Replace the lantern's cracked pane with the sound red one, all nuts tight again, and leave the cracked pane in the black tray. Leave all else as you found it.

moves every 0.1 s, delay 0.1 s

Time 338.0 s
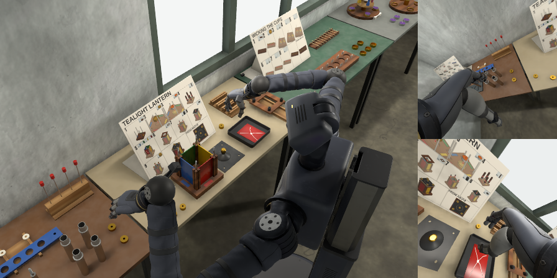C545 R525778576498600501429498571046t515516625i524578626m506577625r490540566l478539559e622734570 L445735408500600500589500455096t515512623i521394624m504394625r487393622l472396602e475746344

R526517553
R526517553500499500500
R526517553e513509491
R526518553e507508495
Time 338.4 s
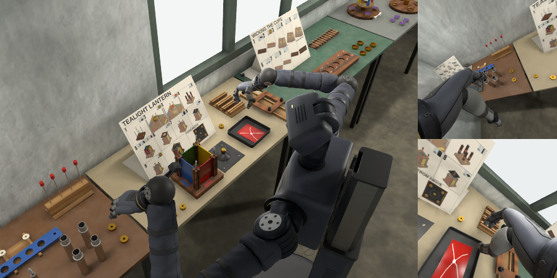C545 R535784596498600501429498570046t515516625i524578626m506577625r490540566l478539559e633738565 L445735408500600500589500455096t515512623i521394624m504394625r487393622l472396602e475746344

R526518553500500500500
R526520553500500499500
R526520552500499499500
R525520550
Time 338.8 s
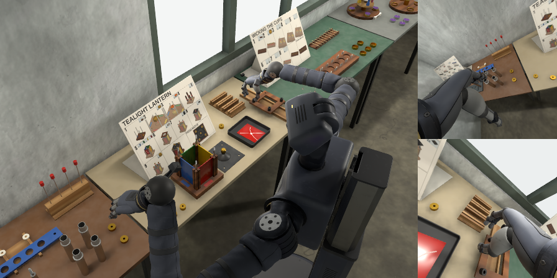C545 R548794622499600500428499570046t515516625i524578626m506577625r490540566l478539559e635740564 L445735408500600500589500455096t515512623i521394624m504394625r487393622l472396602e475746344

R523521548
R519521541
R514518530
R509512517
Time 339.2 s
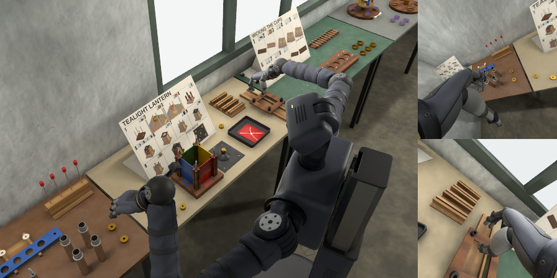C545 R558803641499600500428500569046t515516625i524578626m506577625r490540566l478539559e629737567 L445735408500600500589500455096t515512623i521394624m504394625r487393622l472396602e475746344

R504505507
hold
hold
hold
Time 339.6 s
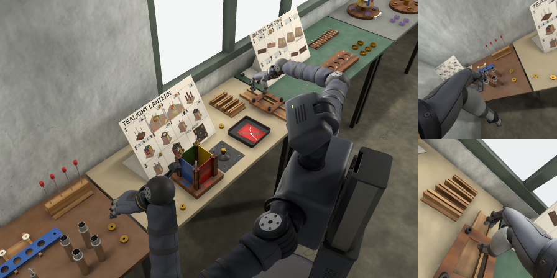C545 R559805644500600500428500569046t515516625i524578626m506577625r490540566l478539559e626737569 L445735408500600500589500455096t515512623i521394624m504394625r487393622l472396602e475746344

hold
R499509499500499500500t500505500i500495500m500496500
R499519499i500494500m500495500
R499524499t500506499i500493499
R500522499t500505499i500493499m500495500
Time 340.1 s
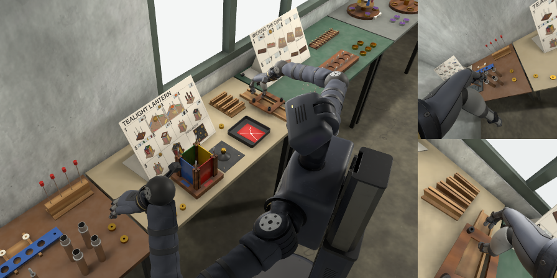C545 R559808644500600500427499568042t515518625i524575626m506575625r490540566l478539559e625737569 L445735408500600500589500455096t515512623i521394624m504394625r487393622l472396602e475746344

R500513500t500504500i500494500m500495500
Rm500495500
Rt500503500i500496500m500495500
Rt500504500i500494500m500495500
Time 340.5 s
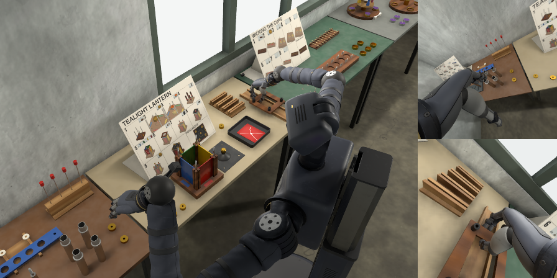C545 R559815644500600500427500568029t515524624i524567625m506569625r490540566l478539559e622737570 L445735408500600500589500455096t515512623i521394624m504394625r487393622l472396602e475746344

Rt500502500i500499500m500495500
Rt500504499i499497499m500498499
Rt501515496i499493497m500495497r500500498l500500498
Rt502525492i498488496m500490495r500500497l501500497
R500498500t503527491i498487496m500489495
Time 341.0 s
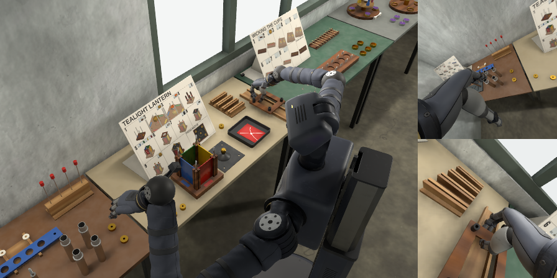C545 R559815644500600500427500568024t515526624i524564625m506565625r490540565l478539558e622737570 L445735408500600500589500455096t515512623i521394624m504394625r487393622l472396602e475746344

R500495500t503527491i498486496m499488496r500500497l501501497
R500491500r500500497
R500489500l500500498
Rr500500497l500500498
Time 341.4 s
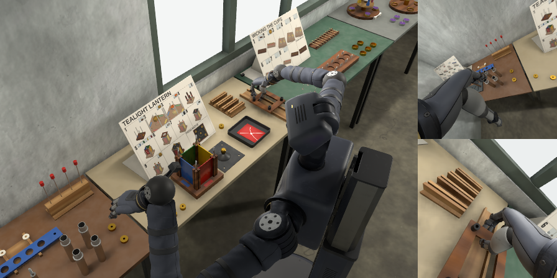C545 R559812644499600500427499568022t515527624i524564625m506564625r490540561l479540555e623737570 L445735408500600500589500455096t515512623i521394624m504394625r487393622l472396602e475746344

R501497500
Rm500489495r500501497l500501498
hold
hold
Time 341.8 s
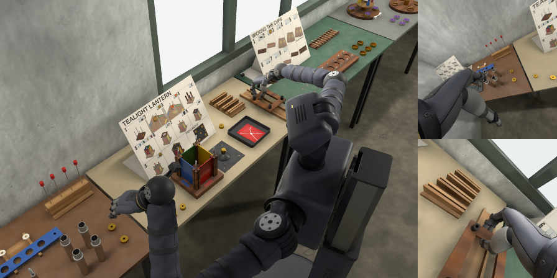C545 R559811644499600500427499568022t515527624i524564625m506564625r490540558l479541553e624737569 L445735408500600500589500455096t515512623i521394624m504394625r487393622l472396602e475746344

Rr500501498l500501498
R499500499
hold
Rr499502499
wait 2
R499490498
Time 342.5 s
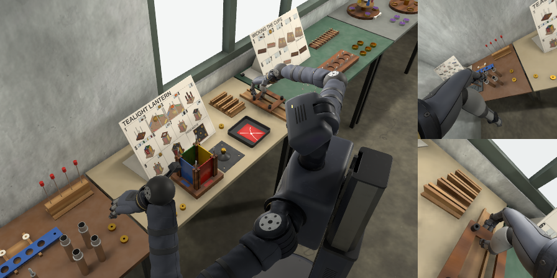C545 R559811644499600500427499568022t515527624i524564625m506564625r490543556l478542551e624737569 L445735408500600500589500455096t515512623i521394624m504394625r487393622l472396602e475746344

R497481495
R492476487499500499500
R487474480
R481475474
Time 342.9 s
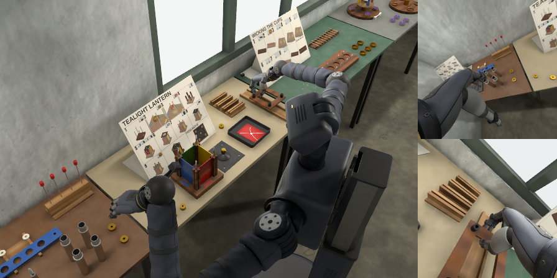C545 R557805641500600500427500569022t515527624i524564625m506564625r490543556l478542551e627737568 L445735408500600500589500455096t515512623i521394624m504394625r487393622l472396602e475746344

R478478470
R476480467
R476481466
R476482466
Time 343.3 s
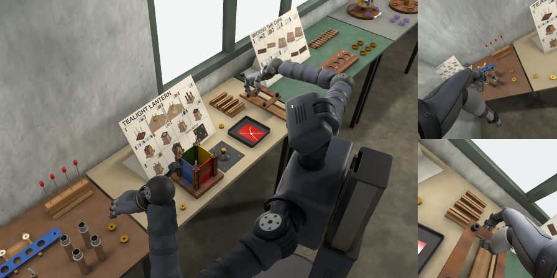C545 R549796630500600500427500569022t515527624i524564625m506564625r490543556l478542551e631737566 L445735408500600500589500455096t515512623i521394624m504394625r487393622l472396602e475746344

R476483466
R475485466
R475486465
R475486465
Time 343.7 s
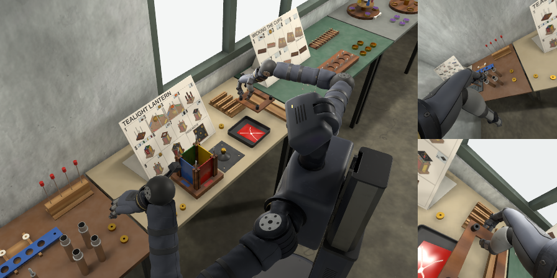C545 R537788614500600500427500569022t515527624i524564625m506564625r490543556l478542551e630736567 L445735408500600500589500455096t515512623i521394624m504394625r487393622l472396602e475746344

R475487465
R475487465
R475488465
R475488465
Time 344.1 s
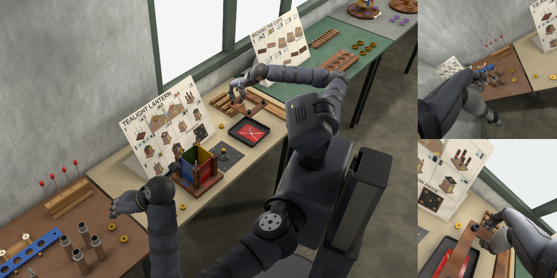C545 R527782599500600500427500569022t515527624i524564625m506564625r490543556l478542551e624735569 L445735408500600500589500455096t515512623i521394624m504394625r487393622l472396602e475746344

R475488465499501500500
R475488465e474490507
R475489464e471487507
R474489464
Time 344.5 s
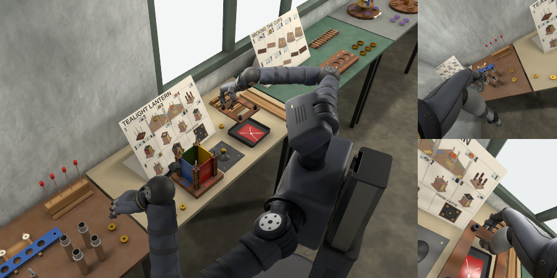C545 R516777583500600499428501569022t515527624i524564625m506564625r490543556l478542551e615732573 L445735408500600500589500455096t515512623i521394624m504394625r487393622l472396602e475746344

R474490464
R474491465
R475491465
R475491464
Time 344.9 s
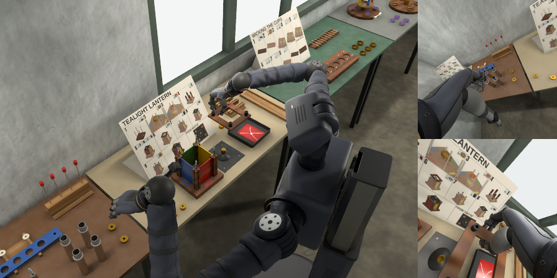C545 R504773568500600499428500569022t515527624i524564625m506564625r490543556l478542551e600727575 L445735408500600500589500455096t515512623i521394624m504394625r487393622l472396602e475746344

R475491464e459484497
R474492464
R474492464
R475493464
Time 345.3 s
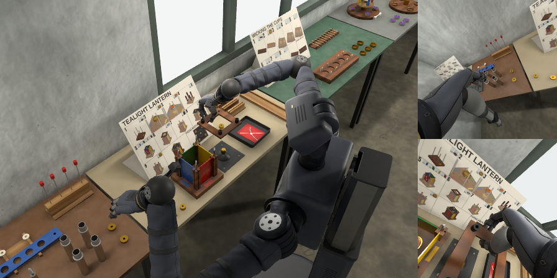C545 R495770555500600499428501569022t515527624i524564625m506564625r490543556l478542551e583721574 L445735408500600500589500455096t515512623i521394624m504394625r487393622l472396602e475746344

R475494464
R474495464e459487485
R474496464
R476498465
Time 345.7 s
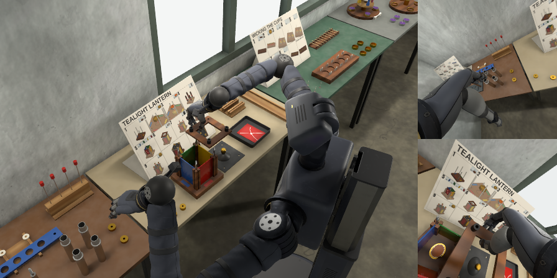C545 R482767537500600499428501569022t515527624i524564625m506564625r490543556l478542551e565716569 L445735408500600500589500455096t515512623i521394624m504394625r487393622l472396602e475745344

R478501468
R483505476
R488508484
R494505492
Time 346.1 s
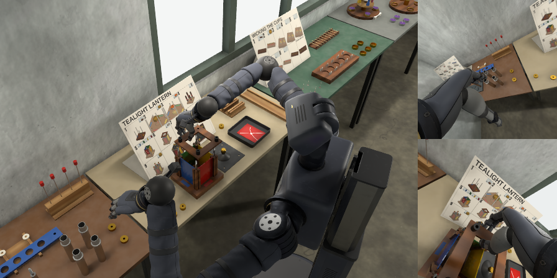C545 R473767524500600499428501569022t515527624i524564625m506564625r490543556l478542551e550714562 L444735408500600500589500455096t515512623i521394624m504394625r487393622l472396602e475745344

hold
R501500500
hold
R500500500500501500500
